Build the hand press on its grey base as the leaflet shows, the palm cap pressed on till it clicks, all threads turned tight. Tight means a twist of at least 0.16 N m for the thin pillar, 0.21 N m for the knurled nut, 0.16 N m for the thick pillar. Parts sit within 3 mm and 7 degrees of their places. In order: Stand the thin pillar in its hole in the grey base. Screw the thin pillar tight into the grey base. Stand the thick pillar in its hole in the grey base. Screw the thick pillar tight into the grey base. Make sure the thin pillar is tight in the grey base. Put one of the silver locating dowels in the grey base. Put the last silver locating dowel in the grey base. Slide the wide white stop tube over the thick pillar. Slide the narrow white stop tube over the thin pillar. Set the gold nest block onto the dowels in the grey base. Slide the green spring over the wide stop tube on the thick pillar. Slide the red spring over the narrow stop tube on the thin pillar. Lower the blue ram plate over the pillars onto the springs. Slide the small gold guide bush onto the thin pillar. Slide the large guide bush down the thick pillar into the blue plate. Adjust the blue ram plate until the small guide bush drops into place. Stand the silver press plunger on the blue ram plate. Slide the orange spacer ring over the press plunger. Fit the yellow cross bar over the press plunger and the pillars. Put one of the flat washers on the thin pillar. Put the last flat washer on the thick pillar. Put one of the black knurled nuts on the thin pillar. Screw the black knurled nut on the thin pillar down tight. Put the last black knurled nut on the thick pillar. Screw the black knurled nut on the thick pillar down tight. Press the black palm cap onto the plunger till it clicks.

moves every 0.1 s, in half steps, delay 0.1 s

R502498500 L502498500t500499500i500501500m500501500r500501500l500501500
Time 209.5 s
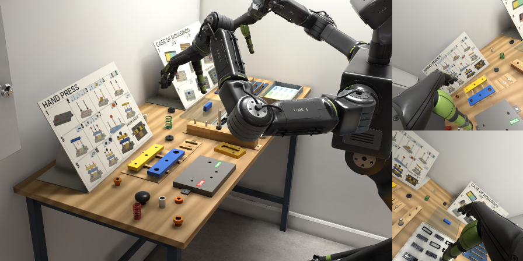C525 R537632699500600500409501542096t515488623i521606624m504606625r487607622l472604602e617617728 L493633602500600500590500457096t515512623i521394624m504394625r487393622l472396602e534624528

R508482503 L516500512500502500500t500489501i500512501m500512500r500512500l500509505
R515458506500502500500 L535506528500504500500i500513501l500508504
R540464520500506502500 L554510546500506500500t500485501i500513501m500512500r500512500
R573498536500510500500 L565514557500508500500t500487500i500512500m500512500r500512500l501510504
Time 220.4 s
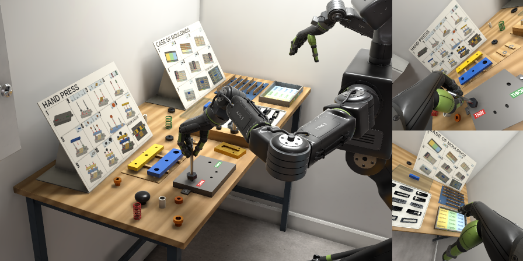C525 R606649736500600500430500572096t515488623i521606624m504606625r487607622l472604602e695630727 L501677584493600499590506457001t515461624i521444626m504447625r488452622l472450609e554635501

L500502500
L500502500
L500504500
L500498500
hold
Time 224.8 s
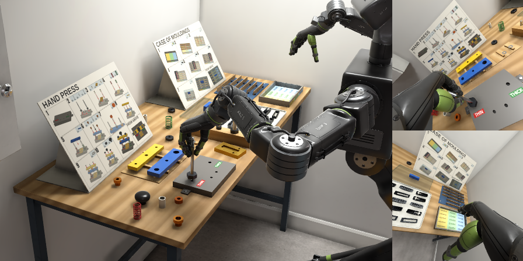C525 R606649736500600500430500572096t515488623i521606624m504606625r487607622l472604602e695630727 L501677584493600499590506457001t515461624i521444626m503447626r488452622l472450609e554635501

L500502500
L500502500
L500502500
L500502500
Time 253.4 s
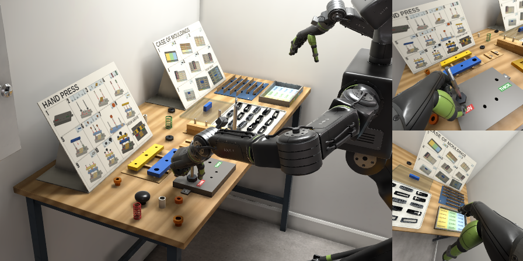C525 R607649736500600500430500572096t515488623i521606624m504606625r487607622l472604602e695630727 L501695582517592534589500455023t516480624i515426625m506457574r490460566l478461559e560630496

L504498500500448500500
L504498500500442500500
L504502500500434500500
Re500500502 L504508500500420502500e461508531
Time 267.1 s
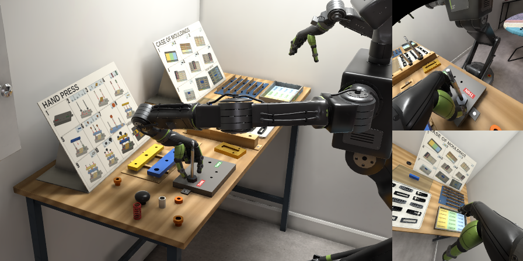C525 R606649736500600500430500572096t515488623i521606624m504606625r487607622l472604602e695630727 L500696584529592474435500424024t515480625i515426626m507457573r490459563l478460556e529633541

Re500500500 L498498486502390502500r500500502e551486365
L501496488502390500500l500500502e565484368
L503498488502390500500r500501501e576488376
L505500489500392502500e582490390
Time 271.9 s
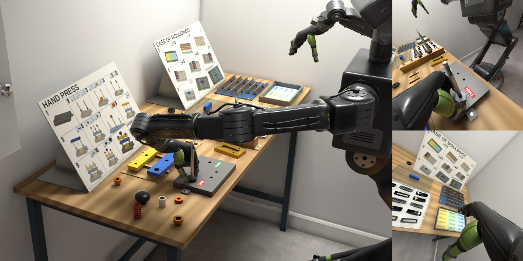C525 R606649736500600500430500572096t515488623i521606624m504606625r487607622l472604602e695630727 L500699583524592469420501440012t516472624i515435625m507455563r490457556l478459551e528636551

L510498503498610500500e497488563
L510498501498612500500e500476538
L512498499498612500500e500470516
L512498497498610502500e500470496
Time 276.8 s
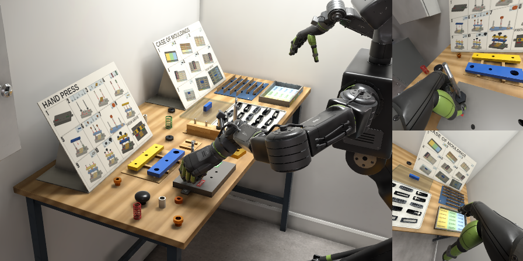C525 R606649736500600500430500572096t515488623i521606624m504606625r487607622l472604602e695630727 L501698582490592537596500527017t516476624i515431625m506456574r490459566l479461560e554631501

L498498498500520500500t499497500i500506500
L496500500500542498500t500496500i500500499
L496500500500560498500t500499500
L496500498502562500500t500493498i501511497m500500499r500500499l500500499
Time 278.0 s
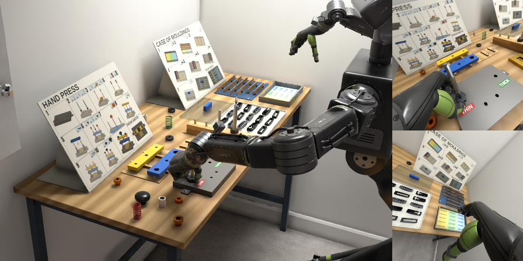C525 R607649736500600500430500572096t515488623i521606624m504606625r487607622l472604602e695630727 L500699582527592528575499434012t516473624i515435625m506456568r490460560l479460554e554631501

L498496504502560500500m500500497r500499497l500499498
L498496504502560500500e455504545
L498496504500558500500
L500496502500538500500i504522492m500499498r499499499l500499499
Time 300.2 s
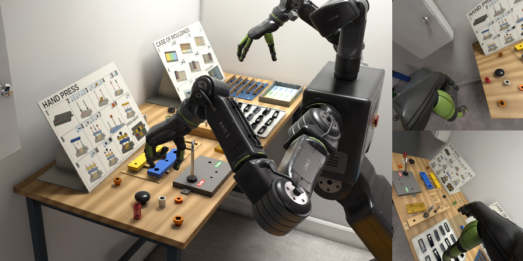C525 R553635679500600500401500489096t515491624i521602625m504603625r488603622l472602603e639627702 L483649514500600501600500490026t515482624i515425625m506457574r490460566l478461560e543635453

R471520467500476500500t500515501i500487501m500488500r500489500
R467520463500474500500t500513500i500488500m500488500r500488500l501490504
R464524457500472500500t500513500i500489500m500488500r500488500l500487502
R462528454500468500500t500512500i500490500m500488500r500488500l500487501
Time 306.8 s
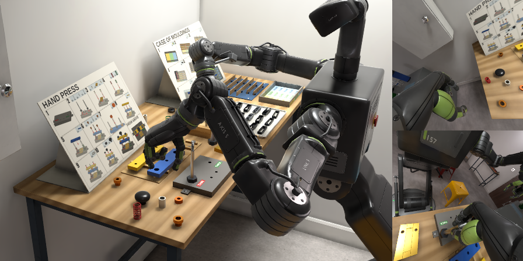C525 R515667616501600500544499410006t515536624i521556626m504557625r488551622l472553609e558636675 L483649514500600501600500490026t515482624i515425625m506457574r490460566l478461560e543635453

R493546481501480502500
R500534496
R503516501
R503506501
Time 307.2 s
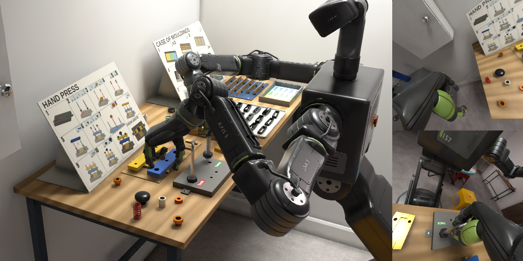C525 R513675612501600500556500417006t515536624i521556626m504557625r488551622l472553609e556640672 L483649514500600501600500490026t515482624i515425625m506457574r490460566l478461560e543635453

hold
hold
hold
hold
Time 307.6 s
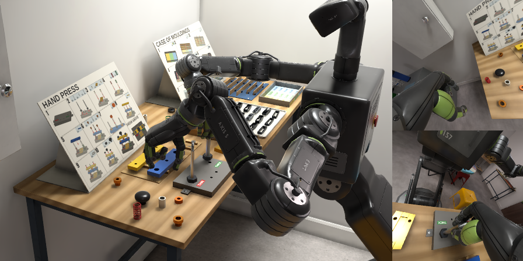C525 R513676612501600500556500417006t515536624i521556626m504557625r488551622l472553609e556640672 L483649514500600501600500490026t515482624i515425625m506457574r490460566l478461560e543635453

hold
hold
hold
hold
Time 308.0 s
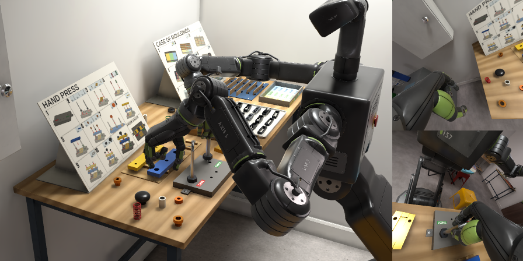C525 R513676612501600500556500417006t515536624i521556626m504557625r488551622l472553609e556640672 L483649514500600501600500490026t515482624i515425625m506457574r490460566l478461560e543635453

R505496502
hold
hold
hold
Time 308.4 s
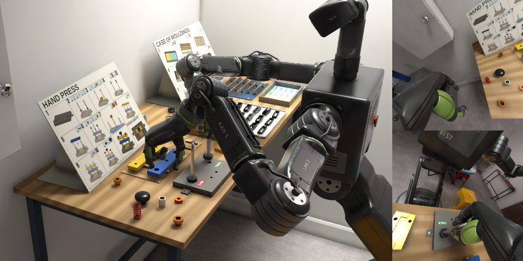C525 R513676612501600500556500417006t515536624i521556626m504557625r488551622l472553609e556640672 L483649514500600501600500490026t515482624i515425625m506457574r490460566l478461560e543635453

R509496496
R516496492500498500500
R515496495
hold
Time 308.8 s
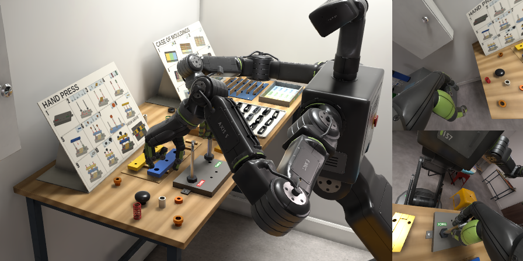C525 R515676611501600500557500418006t515536624i521556626m504557625r488551622l472553609e557641673 L483649514500600501600500490026t515482624i515425625m506457574r490460566l478461560e543635453

hold
hold
hold
R502498499
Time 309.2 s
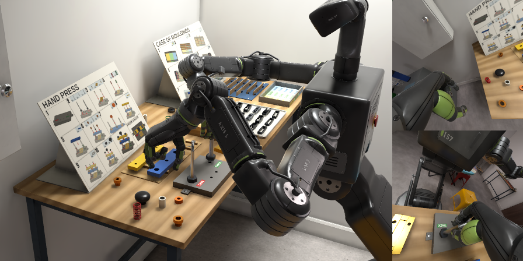C525 R515676611501600500557500418006t515536624i521556626m504557625r488551622l472553609e557641673 L483649514500600501600500490026t515482624i515425625m506457574r490460566l478461560e543635453

R500498500
R498500501
hold
R503500501
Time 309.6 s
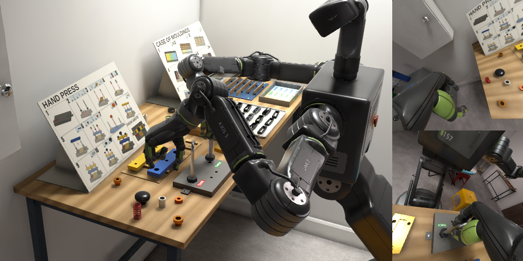C525 R515676611501600500557500418006t515536624i521556626m504557625r488551622l472553609e556641672 L483649514500600501600500490026t515482624i515425625m506457574r490460566l478461560e543635453

R503500501
R503500501
R503500501
R503502501
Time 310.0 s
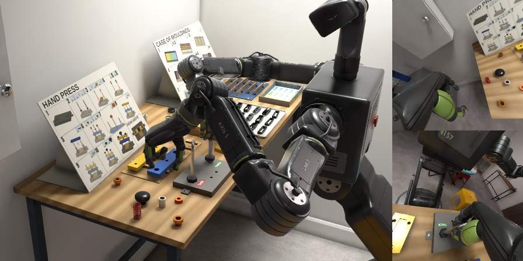C525 R515677611501600500557500418006t515536624i521556626m504557625r488551622l472553609e557641672 L483649514500600501600500490026t515482624i515425625m506457574r490460566l478461560e543635453

R503504501e500500500
R503504501e501494502
Re500498500
R503496501
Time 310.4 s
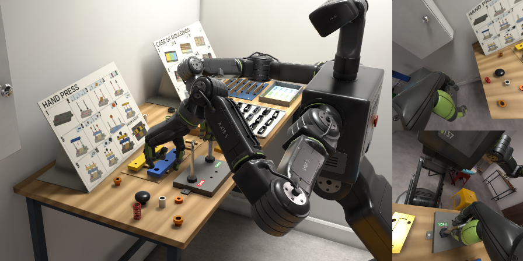C525 R515678611501600500557500418006t515535624i521556626m504556625r488551622l472553609e557641672 L483649514500600501600500490026t515482624i515425625m506457574r490460566l478461560e543635453

hold
hold
hold
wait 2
R505498497500544500500
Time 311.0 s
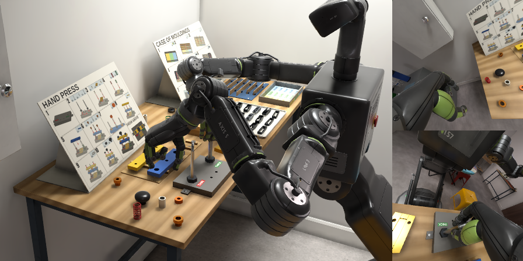C525 R514678611501600500557500418006t515535624i521556626m504556625r488551622l472553609e557641672 L483649514500600501600500490026t515482624i515425625m506457574r490460566l478461560e543635453

R505500497500586500500
R506500499498602501500
R505498497498600501500
R504498498498596501500e555486549
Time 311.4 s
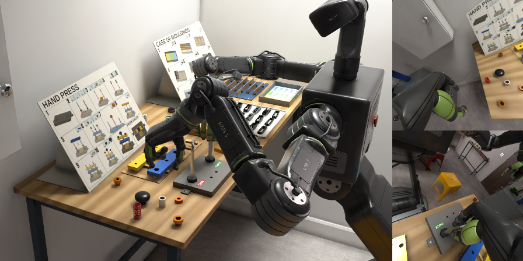C525 R515678610501600500492500400005t513535624i521555625m504557625r488551622l472553609e568642685 L483649514500600501600500490026t515482624i515425625m506457574r490460566l478461560e543635453

R504498498498588501500
R504498498498582501500
R502500499498576501500
R502500499500574500500t504510497i500495498
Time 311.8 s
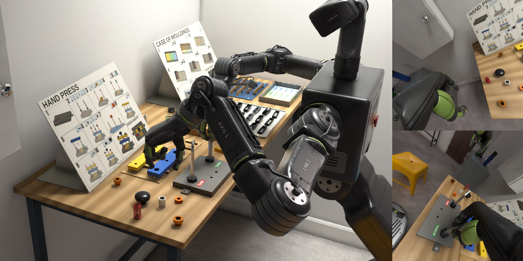C525 R515678610500600499436499423005t513535624i521554625m504557625r488551622l472553609e575638690 L483649514500600501600500490026t515482624i515425625m506457574r490460566l478461560e543635453

R502498499500574500500
R502500499502578499500t505511497i500494498m500494498r500499500l500499500
R502500499502584499500
R502500499502590499500
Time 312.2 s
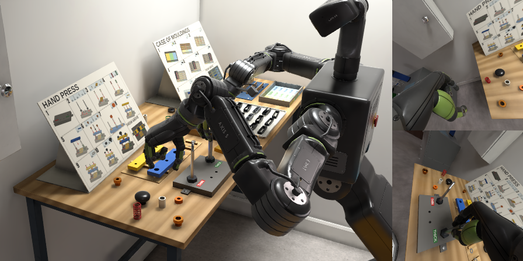C525 R515678609500600498405500470003t516537624i521553625m503558626r488550622l472552609e571636688 L483649514500600501600500490026t515482624i515425625m506457574r490460566l478461560e543635453

R501500502503596501500t501509497m501492497e438490448
R502500504503602501500t499507498 Le500502500
R502500504502604499500m501490497r500499500e426468420
R502500504501604497500t498506498m501491497e436432417
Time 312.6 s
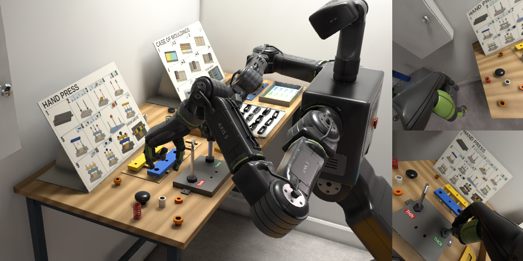C525 R514678609499600498409500541001t517539624i521552625m504559627r488550622l472552609e558633675 L483649514500600501600500490026t515482624i515425625m506457574r490460566l478461560e543635453

R502500504502596499500m501490496e449412416
R504500505504560500500m501491496e471440443
R506498504504524498500i500498499
hold
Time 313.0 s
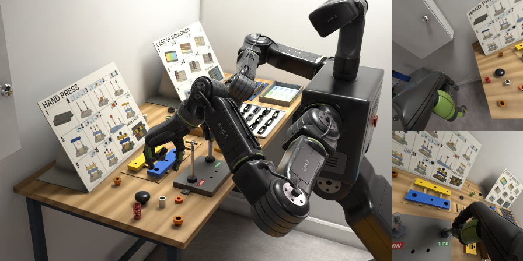C525 R513678609498600499436500577002t517539624i521552625m504559627r488549622l472552609e552621664 L483649514500600501600500490026t515482624i515425625m506457574r490460566l478461560e543635453

hold
R503496501500500500500t498507498m500489495
hold
hold
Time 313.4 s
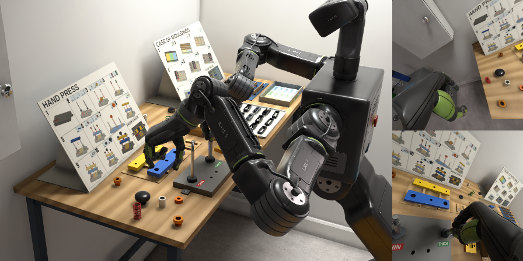C525 R513678609498600498437500577001t517538624i521551624m503559627r488549622l472552609e552621664 L483649514500600501600500490026t515482624i515425625m506457574r490460566l478461560e543635453

hold
R503496501500500500500
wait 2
Rt497507497i499499500m501488494
R503496501500500500500
hold
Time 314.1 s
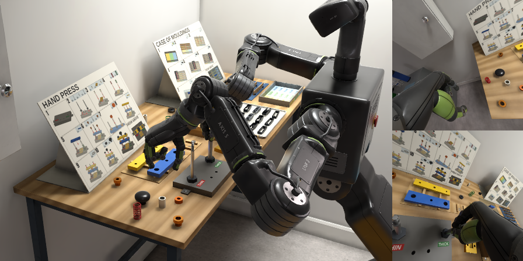C525 R513678609498600498436500577002t516538624i520551625m502558626r488549622l472552609e552621664 L483649514500600501600500490026t515482624i515425625m506457574r490460566l478461560e543635453

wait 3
R504498500t499504499i501500500m501494497
Rt500501500i500499500m500499500
Rt500498500i500502500m500502500r500502500l500502500
Rt500496500i500504500m500504500r500505500l500505500
Rt499490500i500513500m500508499r500516501l500512500
Rt499490500i500518500m501510498r500517500l500515500
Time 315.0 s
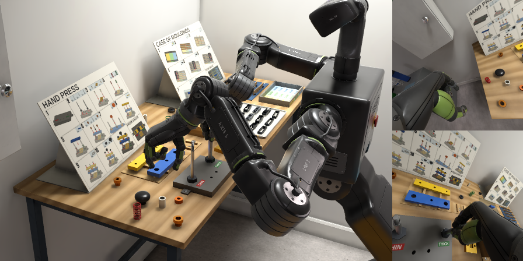C525 R513678609498600498436500577007t516535624i521554624m502562626r488552622l472555609e552621664 L483649514500600501600500490026t515482624i515425625m506457574r490460566l478461560e543635453

Rm501506499
Ri500506501m501502500r500506499l501508500
R501498502i500500501
Rm501499500
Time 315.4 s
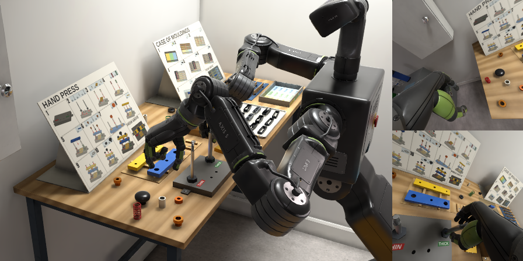C525 R513678609498600498436500577028t515527624i521570625m503569625r487568622l472569609e552621664 L483649514500600501600500490026t515482624i515425625m506457574r490460566l478461560e543635453

R504494503t500499501
R506484504502500499500i500499500e501482497
R508464503504500498500m500499500e505452491
R504436500e513422490
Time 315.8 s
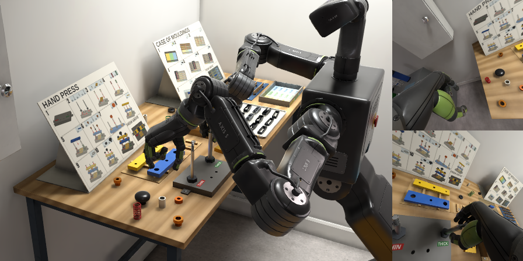C525 R514676610499600499436500577028t515525625i521568626m504569625r487568622l473570609e552616664 L483649514500600501600500490026t515482624i515425625m506457574r490460566l478461560e543635453

R503432501498480501500e532414507
R504454503490442502500e554448552
R503480507486412504500e567500590
R502488508486398507500e575532602
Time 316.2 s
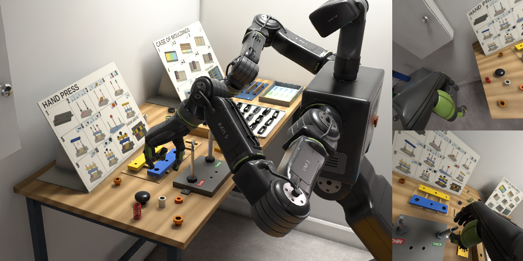C525 R514665609499600495418502557027t515525625i521568626m504568625r487568622l473570609e562606674 L483649514500600501600500490026t515482624i515425625m506457574r490460566l478461560e543635453

R501490506485400505500
R500488504486406502500
R499490503487412500500
R499492503488416497500
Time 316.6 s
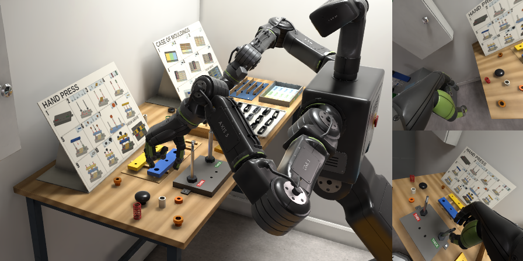C525 R514663610504599485401502489027t515525625i521568626m504568625r487568622l473570609e576616689 L483649514500600501600500490026t515482624i515425625m506457574r490460566l478461560e543635453

R497492504487420495500
R497492504486420493500e492538502
R496492502488418493500e467536482
R496490500491414491500e448534465
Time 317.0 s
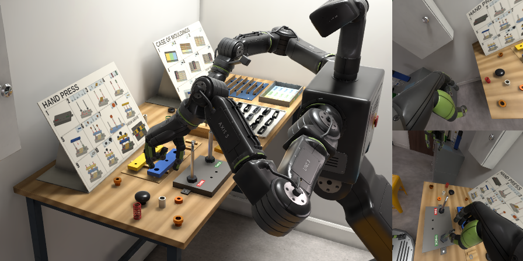C525 R514661610518597483424503435027t515525625i521568626m504568625r487568622l473570609e574624690 L483649514500600501600500490026t515482624i515425625m506457574r490460566l478461560e543635453

R497492499492408488500
R499490498493400486500
R501488497495396485500
R503490496499400485500e415494386
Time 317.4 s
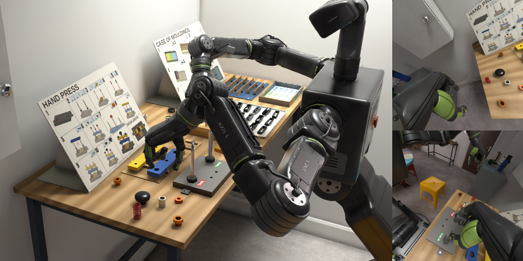C525 R513659610535594496484502401027t515525625i521568626m504568625r487568622l473570609e557629674 L483649514500600501600500490026t515482624i515425625m506457574r490460566l478461560e543636453

R503490496500414487500e436480393
R504492498502432490500e455470411
R504494500502462495500e477478447
R504496503502486499500
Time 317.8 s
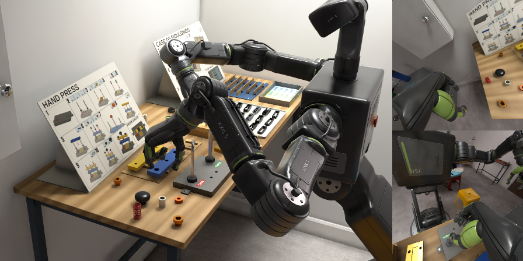C525 R513658610539590517540500408027t515525625i521568626m504568625r487568622l473570609e547625656 L483649514500600501600500490026t515482624i515425625m506457574r490460566l478461560e543635453

hold
hold
hold
Rt500496500i500506501m500497498r500499500
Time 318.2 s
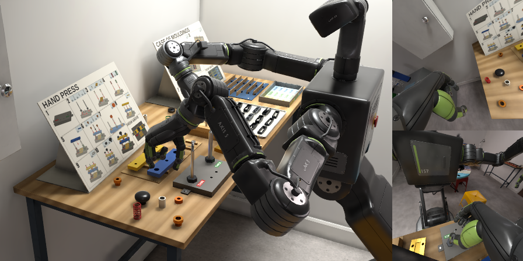C525 R513657611539590518542500409027t515525625i521568626m504568625r487568622l473570609e547625656 L483649514500600500600500490026t515482624i515425625m506457574r490460566l478461560e543635453

Rt499485502i498518502m501484486r501488493l501495499
Rt500472500i496530500m501478470r502475476l505477488
Rt500468498i495530497m502481459r502473455l507468469
Rt501476497i496520496m501492465r502485456l504477458
